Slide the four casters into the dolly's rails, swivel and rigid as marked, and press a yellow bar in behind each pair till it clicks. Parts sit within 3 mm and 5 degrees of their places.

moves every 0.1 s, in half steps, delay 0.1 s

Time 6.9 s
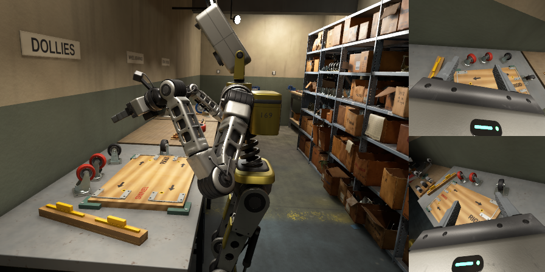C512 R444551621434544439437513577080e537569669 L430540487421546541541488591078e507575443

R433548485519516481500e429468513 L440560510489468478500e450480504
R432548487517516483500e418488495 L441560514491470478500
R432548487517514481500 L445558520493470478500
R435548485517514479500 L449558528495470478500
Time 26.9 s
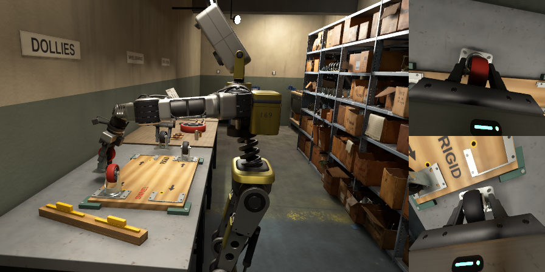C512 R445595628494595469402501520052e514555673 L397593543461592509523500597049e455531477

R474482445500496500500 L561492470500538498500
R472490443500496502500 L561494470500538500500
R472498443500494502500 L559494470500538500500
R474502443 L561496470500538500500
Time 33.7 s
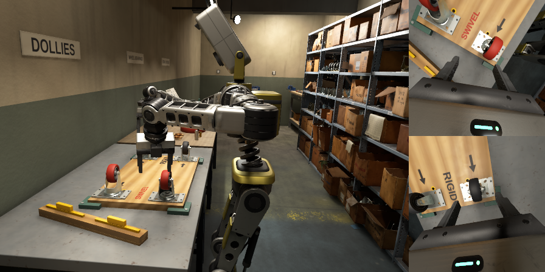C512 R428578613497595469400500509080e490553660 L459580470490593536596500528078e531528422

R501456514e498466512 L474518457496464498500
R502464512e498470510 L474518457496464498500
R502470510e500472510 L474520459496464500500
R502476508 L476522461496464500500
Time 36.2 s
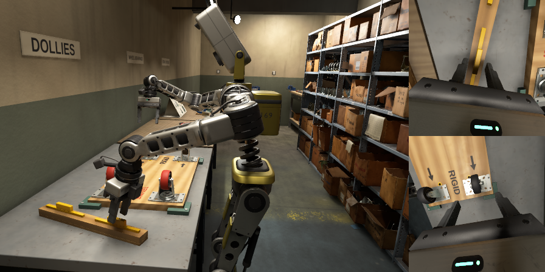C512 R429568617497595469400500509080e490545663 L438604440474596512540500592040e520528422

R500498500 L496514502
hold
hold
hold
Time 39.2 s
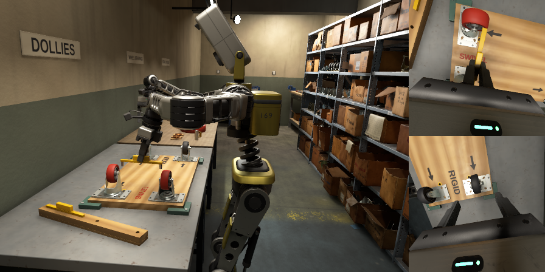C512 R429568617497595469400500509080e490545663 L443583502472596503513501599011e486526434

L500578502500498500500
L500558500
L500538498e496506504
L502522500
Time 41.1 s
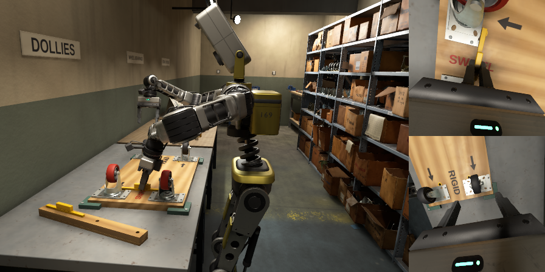C512 R429568617497595469400500509080e490544663 L443607503472596502509500600011e483535436

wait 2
L500510500
L498522500
L496524500
L494530500
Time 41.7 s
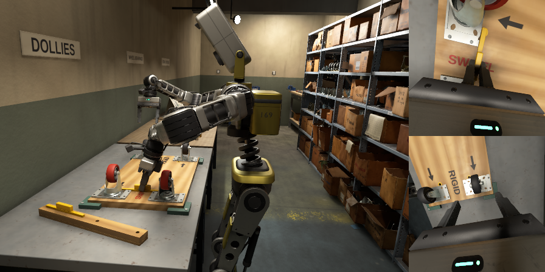C512 R429568617497595469400500509080e490544663 L443608503471596502509500600011e483535437

L496532500
L496530498
L498516498
L500504498
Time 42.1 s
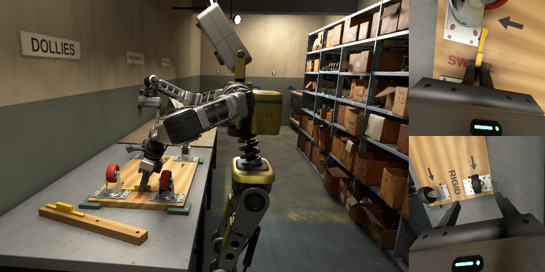C512 R429568617497595469400499509080e490544663 L443609503470595503509500600012e483536437

L500496498
L500490500
L500488500
hold
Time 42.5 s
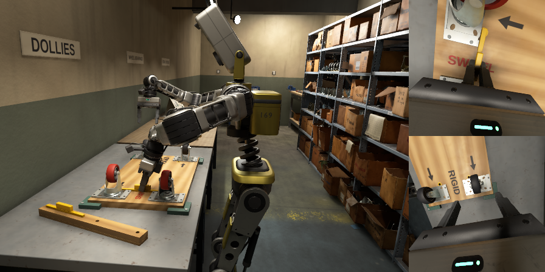C512 R429568617497595469400500509080e490545663 L443609503471596503509500600011e483536436

hold
hold
hold
L500490498500500500529
hold
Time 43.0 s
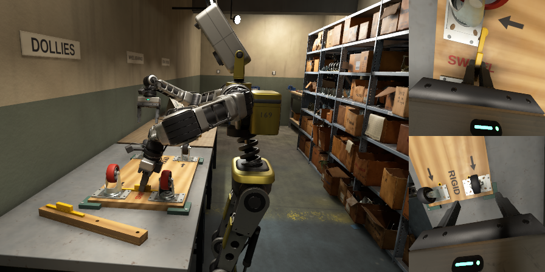C512 R429568617497595469400500509080e490544663 L443609503471596503509500600014e483536437

hold
hold
L502492500
L506474500
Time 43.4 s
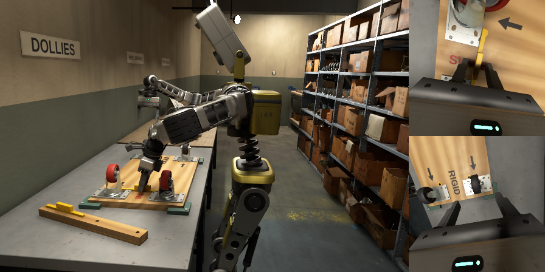C512 R429568617497595469400500509080e490544663 L443608502471596503509500600040e484535436

L510452498
L512436498
L499436486500502500500
L473446467500506500500
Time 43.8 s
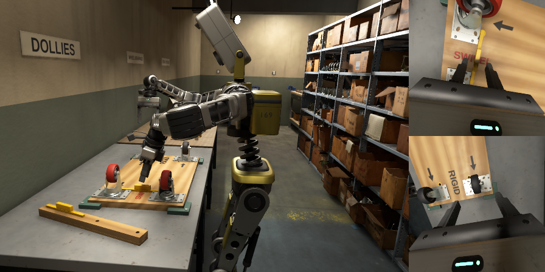C512 R429568617497595469400500509080e490544663 L445596502471596503509500600040e486532434

L448462448500510500500
L431476435500512500500
L421486431500514502500
L419492429500516502500e508490492
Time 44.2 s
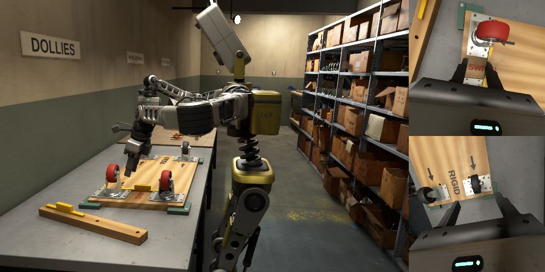C512 R429568617497595469400500509080e490544663 L433589490472596505517500599040e492529431

L417496429500516502500
L419500429500516502500
L419506431500516502500
L417510431500516502500
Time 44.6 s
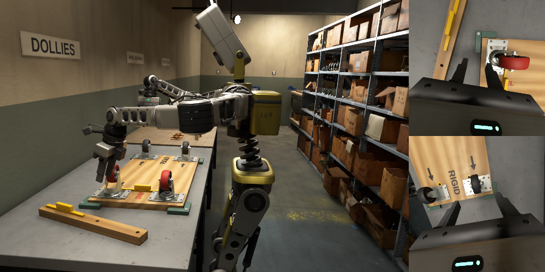C512 R429568617497595469400500509080e490545663 L416588474472595509528499596040e492527430

L417516437500516502500
L422526443500514502500
L438530457500510502500
L461532478498506502500
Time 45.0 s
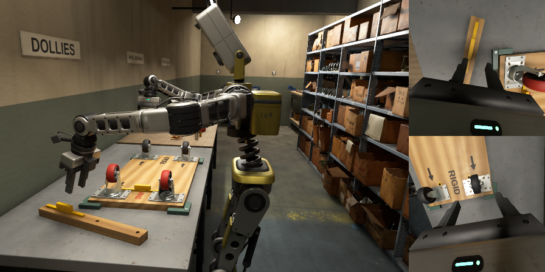C512 R429568617497595469400500509080e490545663 L399593461472595513538499592040e484530435

L480524493
L494512498
L498502500
hold
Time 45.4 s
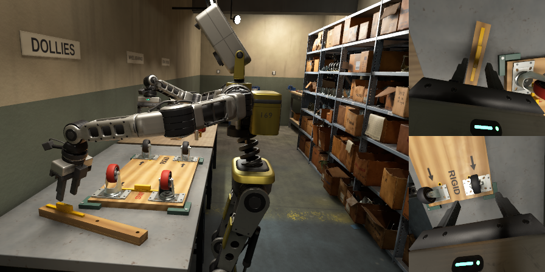C512 R429568617497595469400500509080e490545663 L395597459472595512540500592040e480532438

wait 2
L496512502
L492526504
L490540506
L488546506
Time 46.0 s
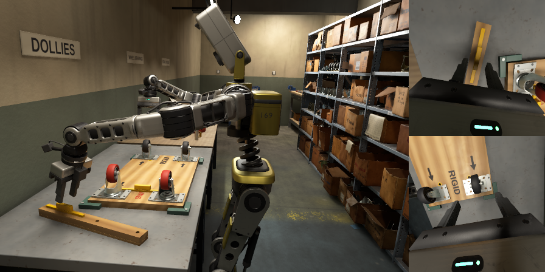C512 R429568617497595469400500509080e490545663 L394599459471595512540500592040e479533439

L488540506
L492528504
L496514504
hold
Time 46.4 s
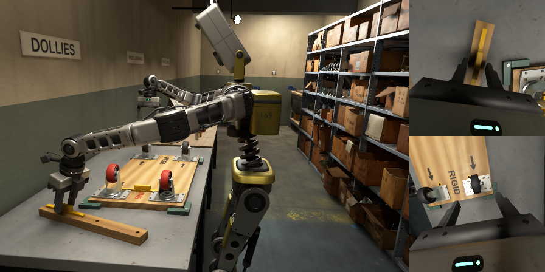C512 R429568617497595469400500509080e490545663 L391608460472595512540500592040e476537443

L500500500
hold
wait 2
L500500500502500500460
hold
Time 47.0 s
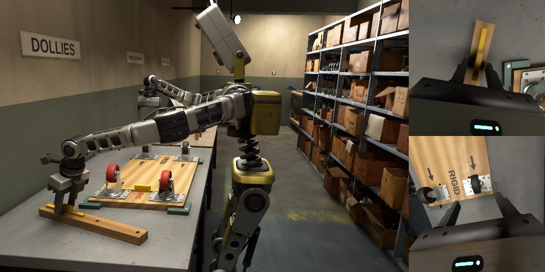C512 R429568617497595469400500509080e490545663 L391608461471595513540500592032e476537443

hold
hold
L500498500
L500484500
L500468500
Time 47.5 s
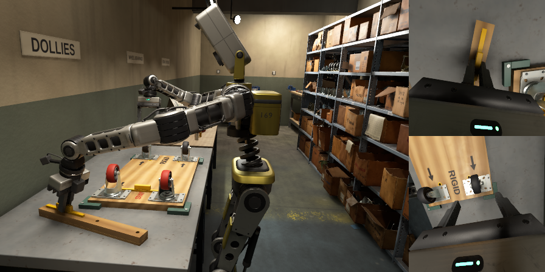C512 R429568617497595469400500509080e490545663 L391608461472595513540499592011e476537443

L500450500e504472492
L500434502
L506418512500498500500
L515410529500496500500
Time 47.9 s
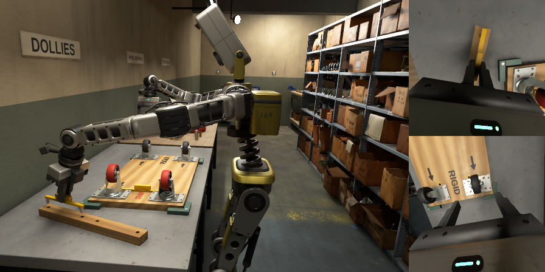C512 R429568617497595469400500509080e490545663 L391598461471595513540500592011e477532441

L524418549500496500500
L533434569500494500500
L541456584500494500500
L544472590500494500500
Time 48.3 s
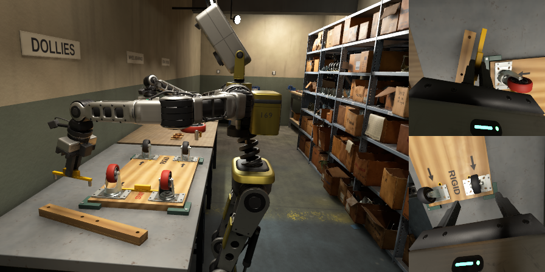C512 R429568617497595469400500509080e490545663 L396581471471595512537500593011e480526439

L546488594500494500500
L548500596500494498500
L548508594500492498500e479492519
L546510594500492500500e473490527
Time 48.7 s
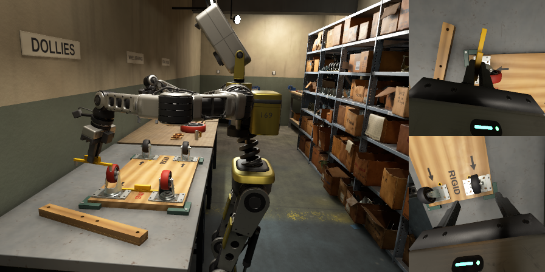C512 R429568617497595469400500509080e490545663 L406578491470595510532500595011e478524440

L546512594500494500500
L548514594500494498500
L548512594502492500500
L548512594502492500500
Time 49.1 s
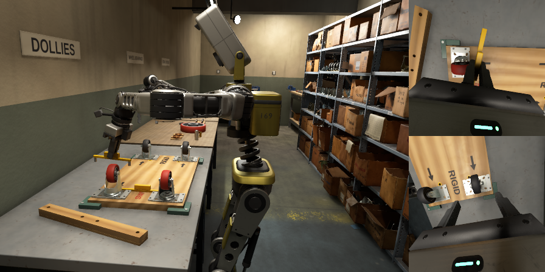C512 R429568617497595469400500509080e490545663 L416580512470595508527501596011e471523447

L548512594500494498500
L546512594500494498500
L546512594500492500500e459498578
L546512594500492500500e463500581
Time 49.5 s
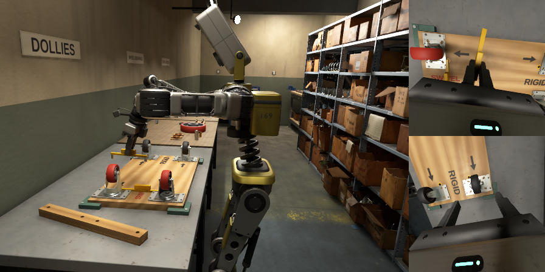C512 R429568617497595469400500509080e490545663 L427583535470595506521500598011e460523464

L548512594502494500500e468504587
L546514594502494500500
L546514594500494500500
L546516596500494500500
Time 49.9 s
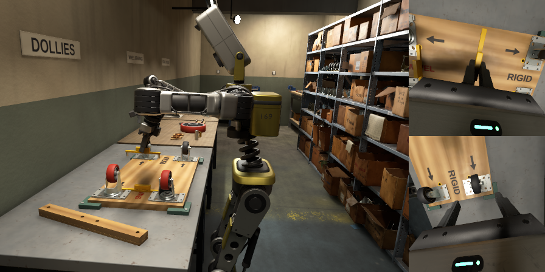C512 R429568617497595469400500509080e489545663 L436586553469595505517500599011e454525479

L544520594500492500500
L542524592500492500500
L538530592
L536536592502496500500
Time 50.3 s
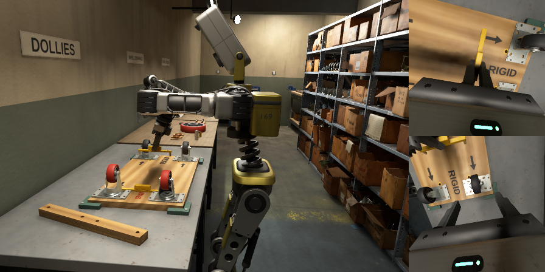C512 R429568617497595469400500509080e489545663 L446591576469595503511501599011e453530507

L529540581
L521542567
L512534545
L505522526
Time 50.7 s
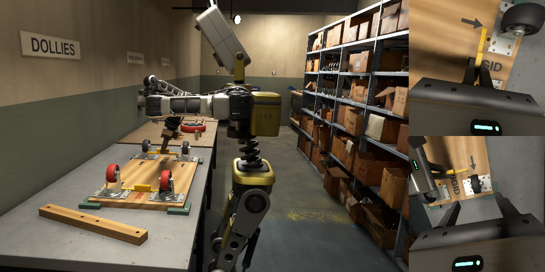C512 R429568617497595469400500509080e489545663 L452600593469595503509500600011e457535522

L500512512
hold
hold
hold
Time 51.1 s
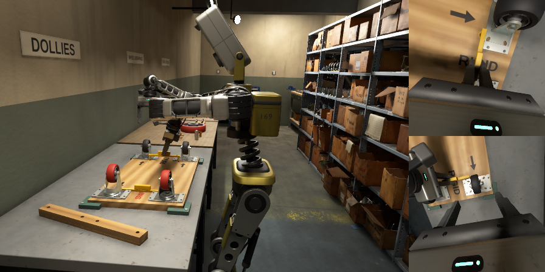C512 R429568617497595469400500509080e489545663 L452603595469595503510500600011e458537524

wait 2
L500500500
L502504500
L502510500
L500514500
L500518500
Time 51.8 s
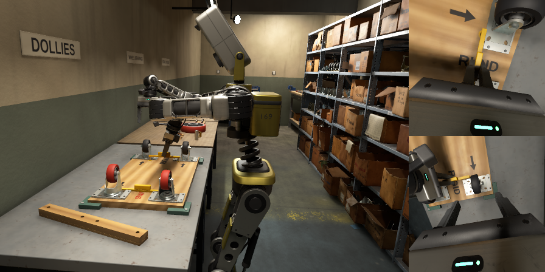C512 R429568617497595469400500509080e489545663 L452604595469595503510500600011e458538524

L500520500
L500514498
hold
hold
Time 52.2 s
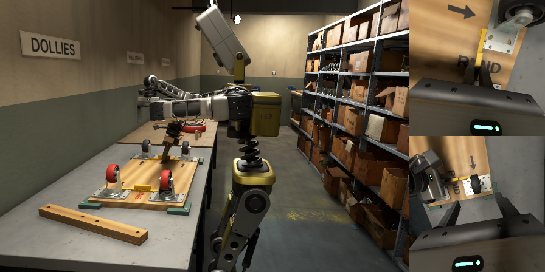C512 R429568617497595469400500509080e489545663 L452607595469595503510500600011e458539524

hold
L500498500498500500500
hold
hold
hold
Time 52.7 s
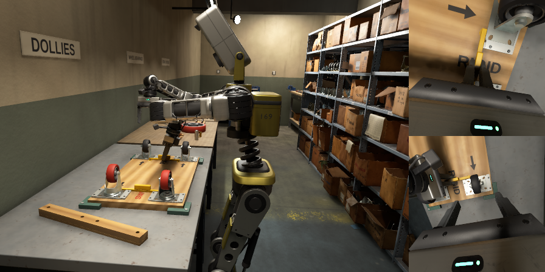C512 R429568617497595469400500509080e489545663 L452607595469595502509501600011e458539524

L498512500
L498522500
L496524500
L496530500
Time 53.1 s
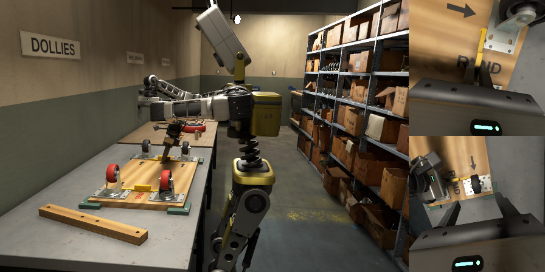C512 R429567617497595469400499509080e489545663 L452608595469595503510500600011e459540524

L494532500
L496530500
L498518498
L500506498
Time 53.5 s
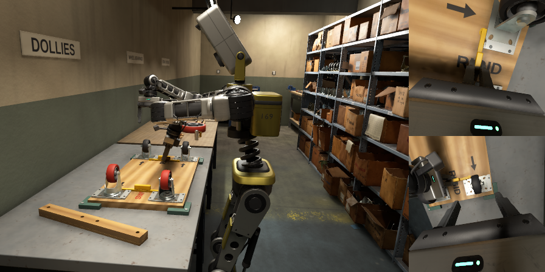C512 R429568617497595469400499509080e490545663 L452609595468595503509500600012e459540525

L500498498
L500492500
L500490500
hold
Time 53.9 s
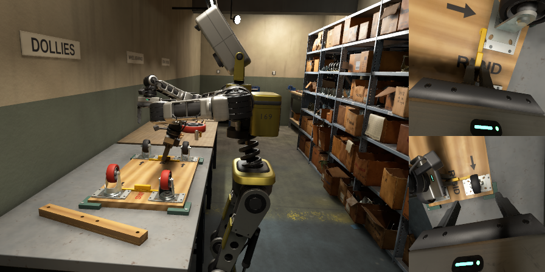C512 R429568617497595469400500509080e489545663 L452609595468595503510501600011e459540524

hold
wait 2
L500490500500500498529
hold
L502498498
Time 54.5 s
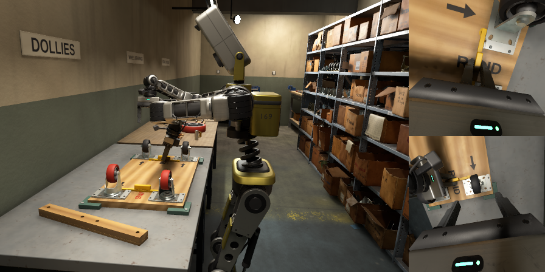C512 R429568617497595469400500509080e489545663 L451608595469595503509500600032e459539524

hold
L504492498500500500500
L510476498
L516450499
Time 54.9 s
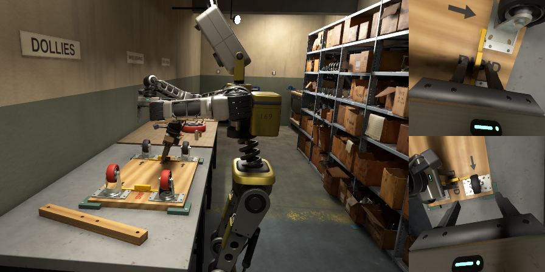C512 R429568617497595469400500509080e489545663 L452606595469595503510500600040e458539524

L524426499
L530408497
L534400495
L534400495
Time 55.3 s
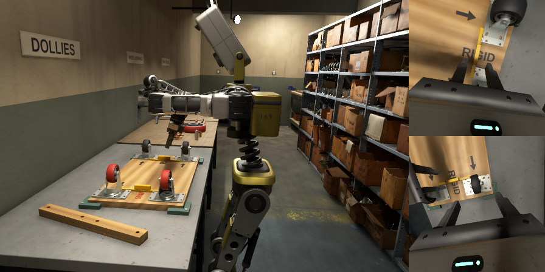C512 R429568617497595469400500509080e489545663 L458589595469595503510500600040e457531523

L532404497
L526420499
L518444499
L510468498
